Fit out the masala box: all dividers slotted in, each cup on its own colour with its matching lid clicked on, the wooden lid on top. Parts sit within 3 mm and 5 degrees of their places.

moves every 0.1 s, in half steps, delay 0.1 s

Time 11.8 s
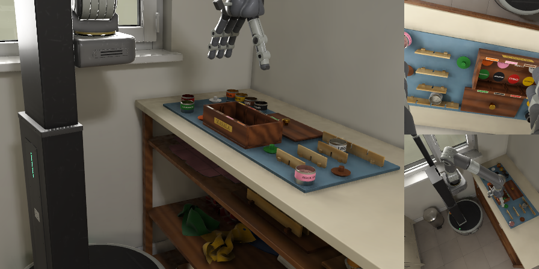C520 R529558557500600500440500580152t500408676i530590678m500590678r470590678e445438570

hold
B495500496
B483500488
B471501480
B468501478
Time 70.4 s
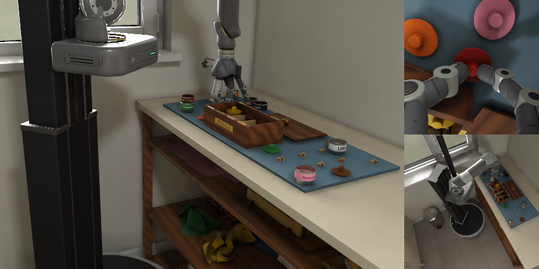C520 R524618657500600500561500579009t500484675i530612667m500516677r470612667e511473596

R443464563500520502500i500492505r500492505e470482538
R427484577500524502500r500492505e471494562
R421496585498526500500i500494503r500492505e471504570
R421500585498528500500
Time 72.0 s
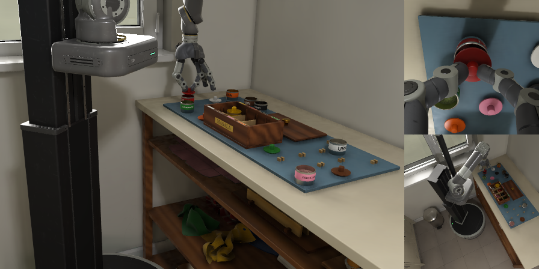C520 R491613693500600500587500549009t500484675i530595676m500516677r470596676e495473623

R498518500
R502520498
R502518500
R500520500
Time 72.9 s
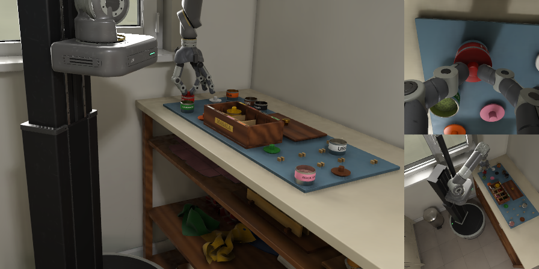C520 R490616693500600500587500549009t500485675i530595676m500517677r470596676e495475626

R506476494500502498500
R516442480500510498500
R527416460502518498500e493438438
R545416433502530498500e495434422
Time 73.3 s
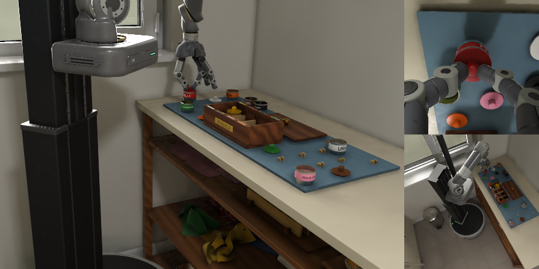C520 R493608690501600500590499544009t500484675i530595676m500516677r470596676e494470622

R559430415500542500500
R567458405498546502500
R569482401498548502500
R571494403500548500500
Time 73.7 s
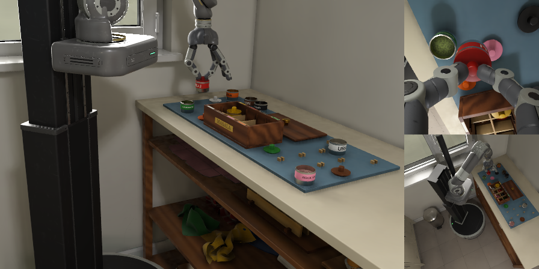C520 R506595671502600500599498514009t500484675i530595676m500516677r470596676e492457604

R571498403500548500500
R569500401498548500500
R569500401498548498500
R569500403498548498500
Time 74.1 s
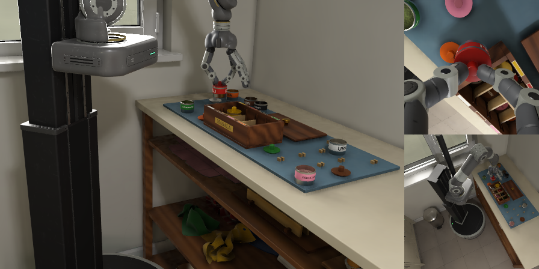C520 R522595649502600500597498477009t500484675i530595676m500516677r470596676e492452592

R569500405498546500500e507496454
R563500411500542500500e509500456
R555500419500538500500e508500466
R539500443498528498500e504500478
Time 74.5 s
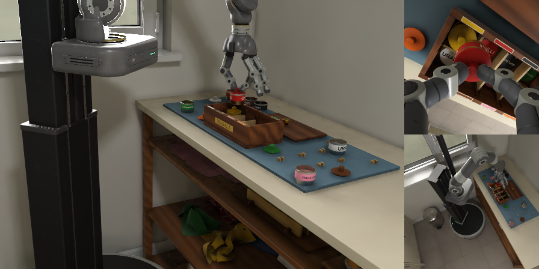C520 R536595629502600499584498445009t500484675i530595676m500516677r470596676e493451582

R522502470498516498500e504502490
R510502488e502502498
Re500500502
R498500500500500500500
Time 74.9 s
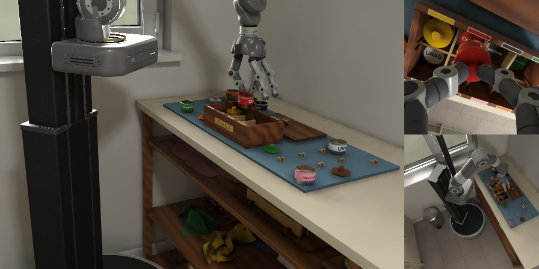C520 R541596622502600498577497436009t500484675i530595676m500516677r470596676e494451579

hold
hold
R500524500
R498550500502500498500
R498568500
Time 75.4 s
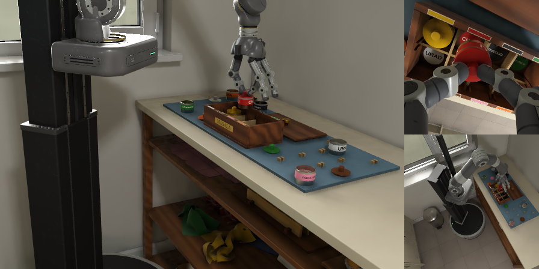C520 R541598622502600498577497436009t500484675i530595676m500516677r470596676e495452579

R500570500
R500556500
R500536500
R498516500
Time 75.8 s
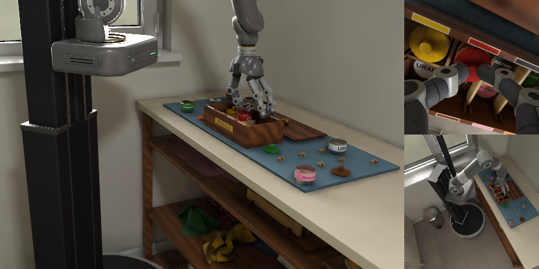C520 R541612622502600499577498436009t500484675i530595676m500516677r470596676e503460584

hold
hold
hold
R500500500t500508497m500487496
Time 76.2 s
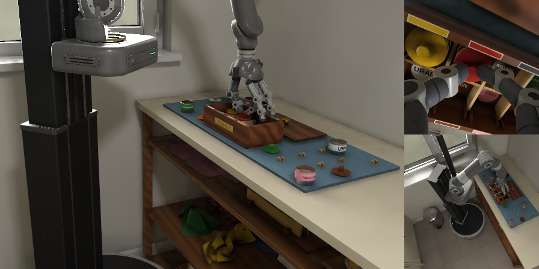C520 R541614623503600499577497436009t500484675i530595676m500516677r470596676e504461585

Rt500499500m500499500
R500498500t500498500m500501500
R500496500t500497500m500502499
R500496500t500497499m500503499
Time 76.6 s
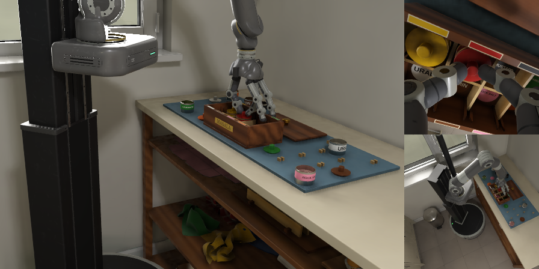C520 R541614623503600499577497436013t500482675i530595676m500518678r470596676e503461585

R500492498t500494500i500509496m500505500r500508496
R500474494500498500500t500494501i500517491r500517490
R504460488500494500500t500495501i500517490r500517490
R514462464500484500500i500515490r500516489
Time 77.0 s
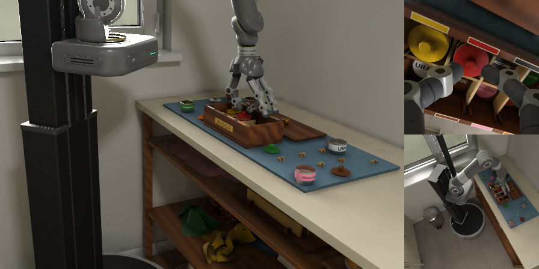C520 R541610622503600499578497437023t500477676i530607670m500523678r470607670e502459584

R523476436500472502500i500514490r500513490
R533490408500460504500i500510492r500510492
R539496387500452502500t500499500i500506495e507510404
R540500381500448502500i500504496r500503497
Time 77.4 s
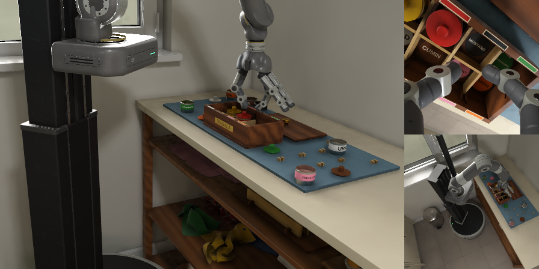C520 R547605606502600500591498459025t500475676i530621660m500523678r470623659e500456571

R540502381500448502500
R541506389500452502500
R537514400500456502500i500504496
R525538426498466502500
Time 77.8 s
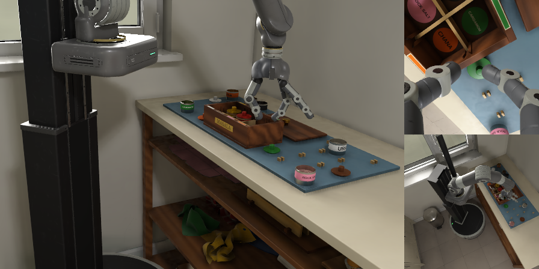C520 R556606580501600500600499496026t500474676i530622660m500523678r470624657e501460550

R515562454498480500500
R508564482498492500500
R500550498i500504496
R498526500500500498500
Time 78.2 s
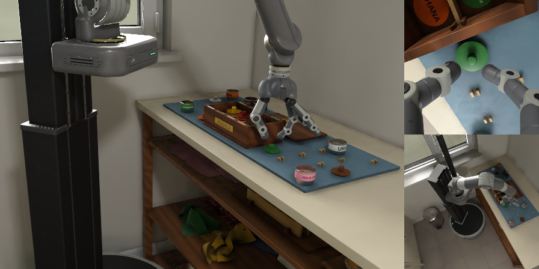C520 R559618571499600500600501509026t500474676i530622659m500523678r470624657e506469543

R498508500
hold
hold
R502512500t500504500i500503497m500497500
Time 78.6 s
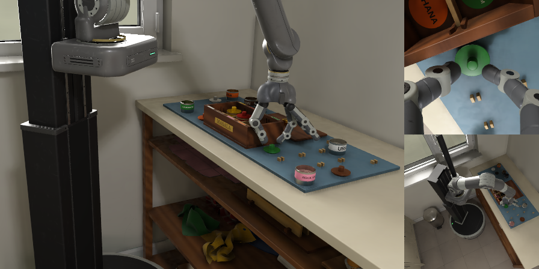C520 R558620571500600500600500509026t500474676i530622659m500523678r470624657e508471544

R502524500t500505500m500496500
R502520500t500505500m500496500
R502510502t500505500i500503497m500496500
Rt500505500m500496500
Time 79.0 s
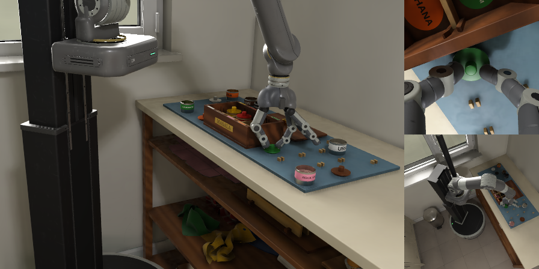C520 R559624571500600500600500509017t500479676i530621660m500520678r470624657e510473544

Rt500505500m500496500
Rt500505500m500499500
Rt500505498i500503497m500492497r500498502
Rt500511495i500499501m500482492r500495504
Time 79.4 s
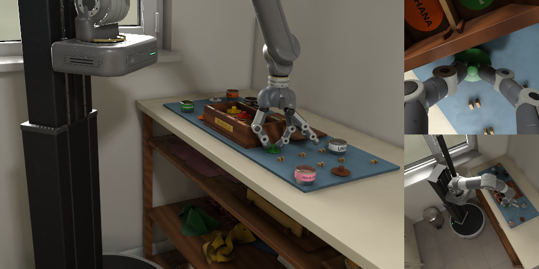C520 R559624572500600500600500509012t500483676i530621661m500518678r470624657e510473544

Rt500515492i500495504m500474487r500493506
R500496500t500515493i500493505m500475488r500492506
R498478500t500515493i500493506m500475489r500492506
R498454500i500492505r500492506e476472490
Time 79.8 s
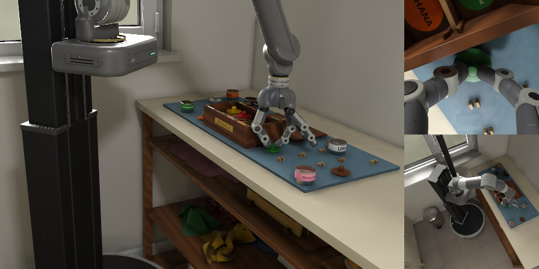C520 R559623572500600500600500509009t500484675i530614666m500516677r470616663e510473544

R500430500i500492505r500492505e466460488
R498420502i500492505r500492505e460454495
R488430518i500492505r500492505e462456506
R474450536r500492505e470464518
